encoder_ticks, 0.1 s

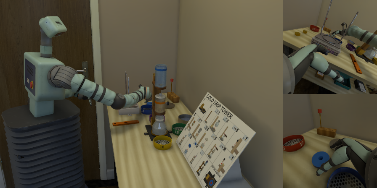R joints 57 32 -42 60 58 -38 75, 704 -134 844, 21 64 -74, 95 -31 0, 56, tips 13 -8 104, 13 85 105, 5 36 62. L joints -5 15 -36 133 26 -53 88, 334 -22 876, 8 -92 -39, -99 -13 11, 81, tips 13 10 103, 18 -89 104, 3 -90 105. Torso joints 236. Base. Camera -382 -1583 1570, 53 77 -35, 83 -56 0
2693,2415,1570,2734,2703,1611,2898,56,13,-8,104,13,85,105,5,36,62,1996,2224,1635,3558,2349,1442,3052,81,13,10,103,18,-89,104,3,-90,105,236,0,0,2048

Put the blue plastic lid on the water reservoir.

2703,2374,1564,2679,2676,1641,2891,51,13,-4,104,13,81,106,5,37,62,1996,2224,1635,3558,2349,1442,3052,81,13,10,103,18,-89,104,3,-90,105,235,0,0,2048
